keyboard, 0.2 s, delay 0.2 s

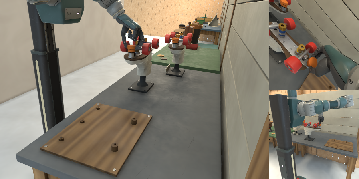R -5 179 909, 0 100 0, 100 0 -9, 33, tips 15 23 124, 24 71 125, 6 71 125, -10 42 57, -22 41 51. Base. Camera 1199, 2 40 92, 100 -5 0

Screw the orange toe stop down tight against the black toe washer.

> w1 e24 x15 thumb -1 -4 2 index 0 2 0 middle 0 2 1
